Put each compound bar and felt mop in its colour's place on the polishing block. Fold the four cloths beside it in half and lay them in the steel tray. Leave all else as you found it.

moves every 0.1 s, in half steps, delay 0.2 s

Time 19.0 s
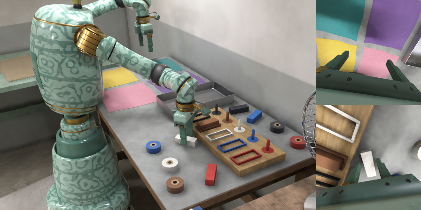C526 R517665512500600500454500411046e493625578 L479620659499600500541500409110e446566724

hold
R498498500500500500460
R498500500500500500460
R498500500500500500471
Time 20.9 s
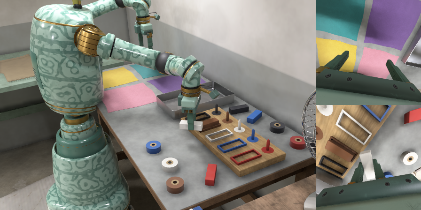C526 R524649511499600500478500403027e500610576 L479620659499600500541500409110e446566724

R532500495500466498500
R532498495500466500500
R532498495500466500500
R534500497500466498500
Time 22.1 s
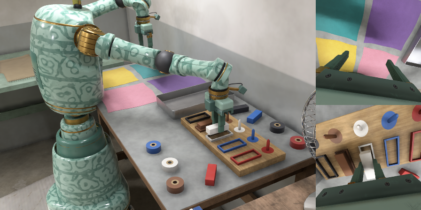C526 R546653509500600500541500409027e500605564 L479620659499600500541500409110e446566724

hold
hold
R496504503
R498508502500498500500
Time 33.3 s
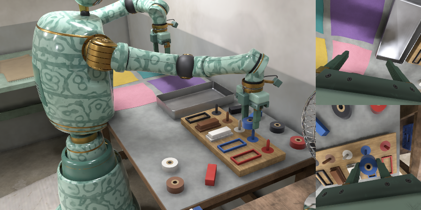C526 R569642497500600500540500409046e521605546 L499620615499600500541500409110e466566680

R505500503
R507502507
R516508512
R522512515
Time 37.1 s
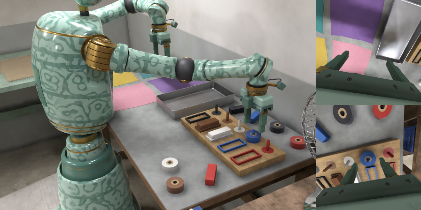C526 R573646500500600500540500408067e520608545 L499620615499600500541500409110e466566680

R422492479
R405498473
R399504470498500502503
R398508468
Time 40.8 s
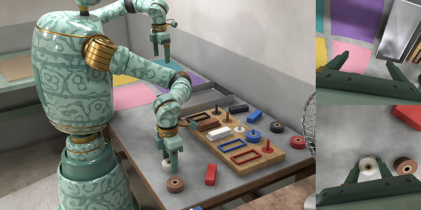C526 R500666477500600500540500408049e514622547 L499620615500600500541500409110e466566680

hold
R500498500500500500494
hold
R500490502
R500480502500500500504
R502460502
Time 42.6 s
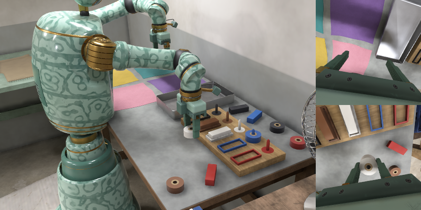C526 R527642493500600500540500408046e517605562 L499620615500600500541500409110e466566680

R586498552
R586498552
R586498552
R584502552
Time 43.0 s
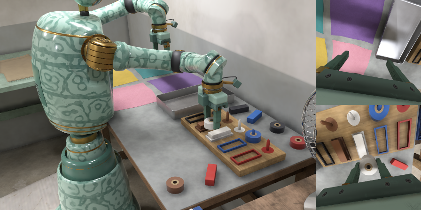C526 R542642503499600500540500408046e515607566 L499620615500600500541500409110e466566680

R580504547
R568506539
R551510529
R533510519500500498500
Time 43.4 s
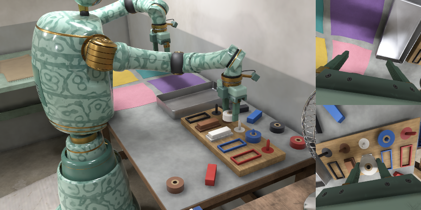C526 R561642515499600500540500408046e515609565 L499620615500600500541500409110e466566680

R520508511
hold
hold
hold
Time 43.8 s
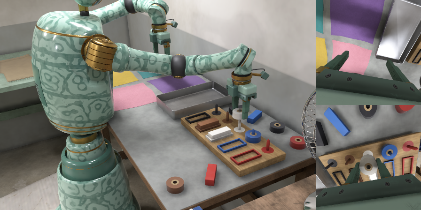C526 R566644518500600500540500408046e514611563 L499620615500600500541500409110e466566680

hold
hold
R502498498
hold
hold
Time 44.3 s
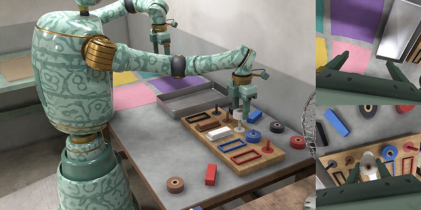C526 R566644517500600500540500408046e515611563 L499620615499600500541500409110e466566680

hold
R498500500
R500504500
R500512500
R500518500
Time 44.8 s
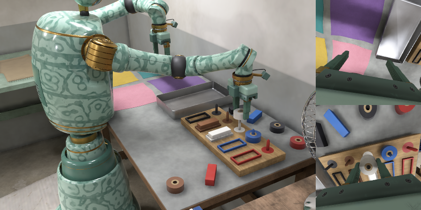C526 R566644517500600500540500408046e515611562 L499620615499600500541500409110e466566680

R498522500
R498522500
R500522500
R500526500
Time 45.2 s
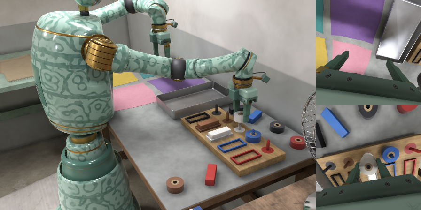C526 R567649517500600500540500408046e513615561 L499620615499600500541500409110e466566680

R502530498
R502524498500500500504
R502522498
R502522498
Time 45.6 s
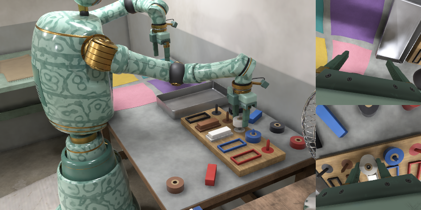C526 R566654518500600500540500408046e512619560 L499620615500600500541500409110e466566680

R502516498
R502508498
R502504498500500498500
hold
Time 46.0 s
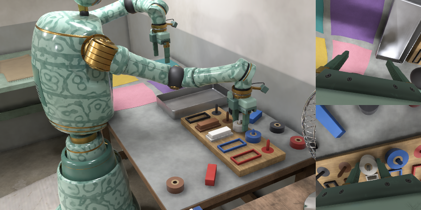C526 R566657518499600500540500408046e511621559 L498620615500600500541500409110e466566680

hold
hold
R502500498500500500516
hold
R502500498
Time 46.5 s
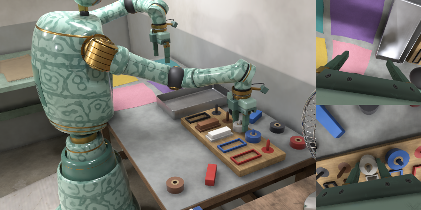C526 R566658518500600500540500409057e511621559 L499620615500600500541500409110e466566680

hold
R498494500
R498490500
R500478500
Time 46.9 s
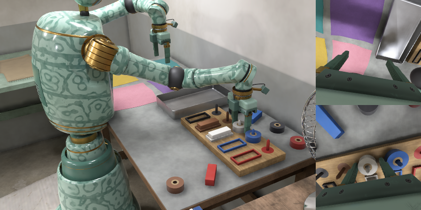C526 R567658517500600500540500409062e511621559 L499620615500600500541500409110e466566680

R500466500
R498456500
R498452500
R500460500
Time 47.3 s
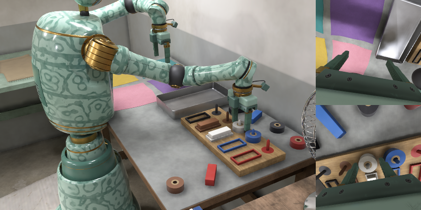C526 R567653518500600500540500409062e513617561 L499620615499600500541500409110e466566680

hold
R498496500
hold
hold
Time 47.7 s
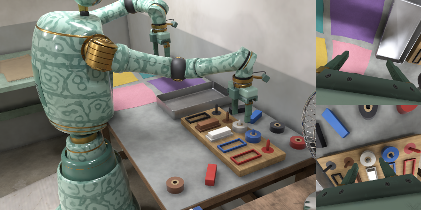C526 R567647518500600500540500409062e514613562 L499620615500600500541500409110e466566680

R491494491500500500503
R479492481500500500508
R460488463
R446488447
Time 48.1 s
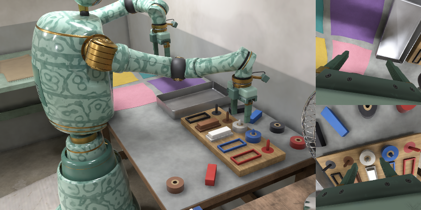C526 R565646516500600500540500408070e514612562 L499620615499600500541500409110e466566680

R436494434
R431500429500500500503
R429504427
R429504427
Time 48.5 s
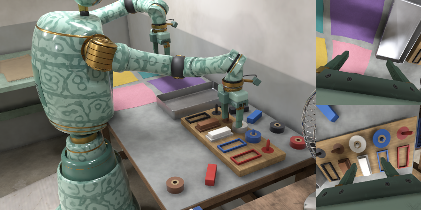C526 R553645503500600500540500409073e515611561 L499620615499600500541500409110e466566680

R429504427
R429504427
R429504427
R431504427500500502503
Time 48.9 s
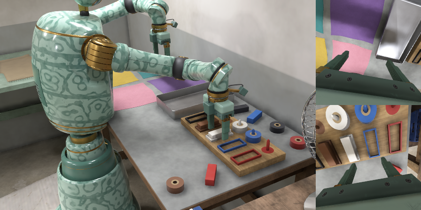C526 R538646489501600500540500409073e517610555 L499620615499600500541500409110e466566680

R431504429
R429504429
R429504429
R431504427
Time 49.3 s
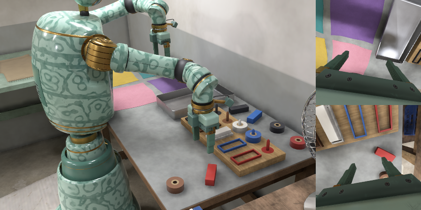C526 R524647474500600501541501409076e520608543 L499620615500600500541500409110e466566680

R431504427
R431506431498500500503
R441518442
R455534454
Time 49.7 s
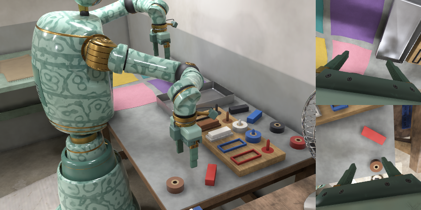C526 R510649459500600500541500409079e520607528 L499620615500600500541500409110e466566680

R472546472
R488552488
R495550497
R500546500
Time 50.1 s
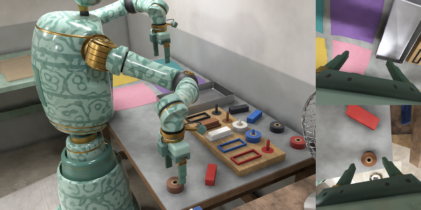C526 R503659452500600500541500409079e516614522 L499620615500600500541500409110e466566680

R500534500
R500522500
R500510500
hold
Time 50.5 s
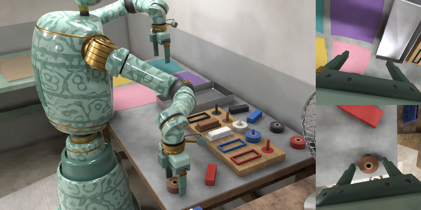C526 R503666452500600500540500409079e514620522 L499620615500600500541500409110e466566680

hold
R498498500500500500494
hold
R500498500500500500494
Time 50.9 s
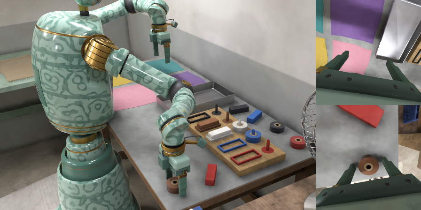C526 R503666452500600500540500409073e514621522 L499620615500600500541500409110e466566680

hold
R500500500500500500494
hold
R498500500500500500494
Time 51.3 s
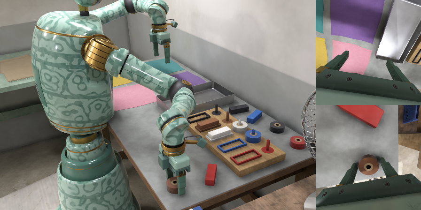C526 R503666452500600500540500409061e514621522 L499620615500600500541500409110e466566680

R498498500
R498498500500500500494
hold
hold
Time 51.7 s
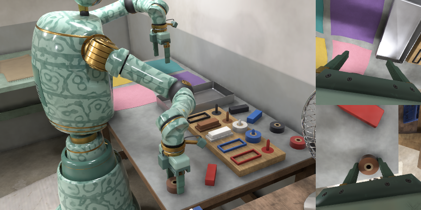C526 R503666452500600500540500409053e514621523 L499620615500600500541500409110e466566680

R500500500500500500494
hold
hold
R500498500500500500494
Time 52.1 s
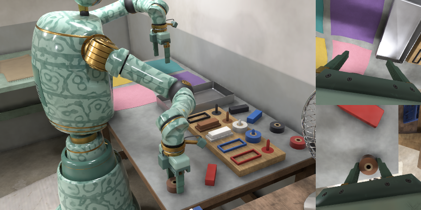C526 R503666452500600500540500409048e514621523 L499620615500600500541500409110e466566680

hold
R498490500500500500504
R498478502
R501460504500500500504
R503444504
R503434506
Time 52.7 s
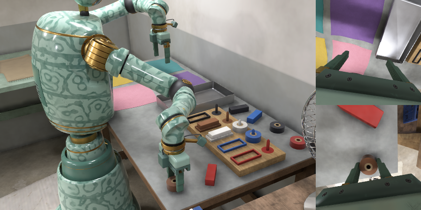C526 R503662453500600500541500409047e515617523 L499620615499600500541500409110e466566680

R504430512
R514434524
R526442541
R541462561
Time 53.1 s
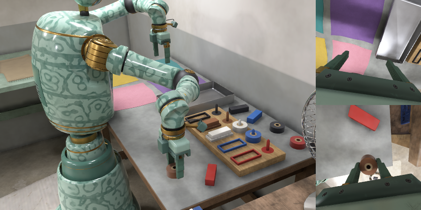C526 R505648455500600499541500409046e520607524 L499620615500600500541500409110e466566680

R551480575
R556494583
R557498585
R555500587
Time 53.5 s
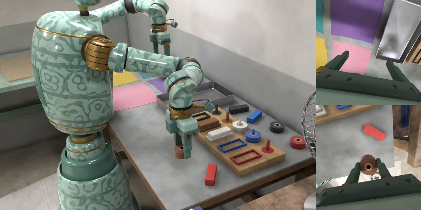C526 R515642470500600499541499409046e522604540 L499620615499600500541500409110e466566680

R557498587
R557498585
R557500585
R557500585
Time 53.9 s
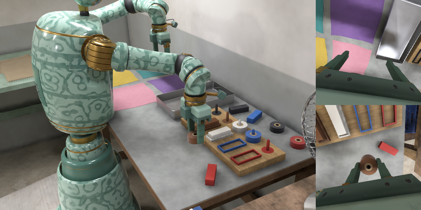C526 R527642488499600499540500409046e518606557 L499620615499600500541500409110e466566680

R557498585
R557498585
R557498585
R557498585502500498500
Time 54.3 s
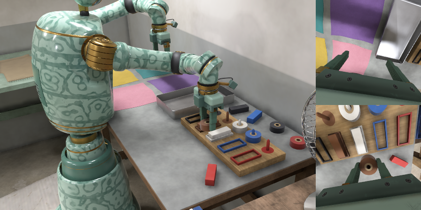C526 R537642503499600499540500409046e513608569 L499620615499600500541500409110e466566680

R555498585
R554500581
R552502577
R544508564
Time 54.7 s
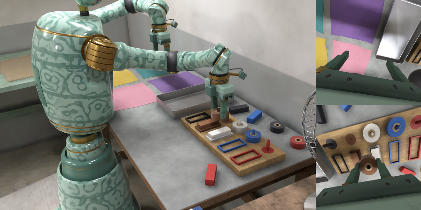C526 R551642523500600500540500409046e508610576 L499620615500600500541500409110e466566680

R533512550
R521510531
R513506518
R505502509
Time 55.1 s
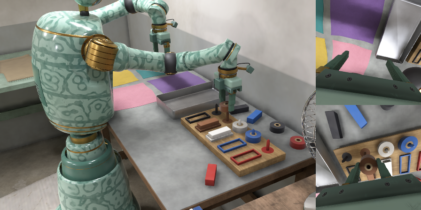C526 R558644534500600500540500409046e506613577 L499620615500600500541500409110e466566680

hold
hold
hold
R500502498
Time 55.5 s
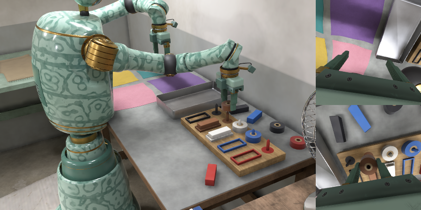C526 R559644535500600500540500409046e506613577 L499620615500600500541500409110e466566680

R500504500
R498510502
R498516502
R498522500
R500524500
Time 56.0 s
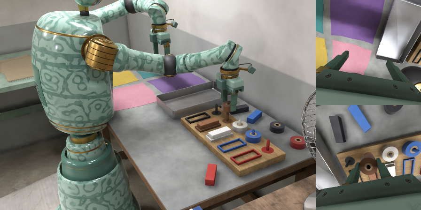C526 R559646535500600500541500409046e505615577 L499620615499600500541500409110e466566680

R500524498
R500526502
R500526502e491518495
R500524502500500500504e491516495
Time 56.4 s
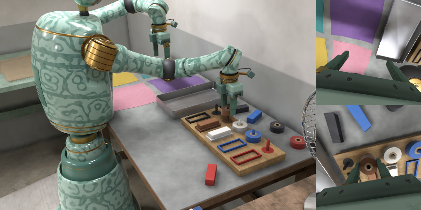C526 R559651535500600500540500409046e504620575 L499620615500600500541500409110e466566680

R502522502e493518495
R502522502e493518493
R502516502
R502510502
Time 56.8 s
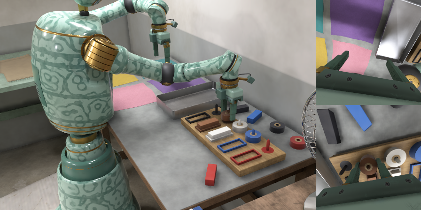C526 R559656535500600500540500408046e502623574 L498620615500600500541500409110e466567680

hold
hold
hold
R502500502500500498515
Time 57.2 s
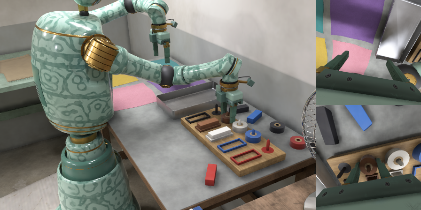C526 R559658535499600500540500408046e502624573 L499620615500600500541500409110e466566680

hold
hold
hold
hold
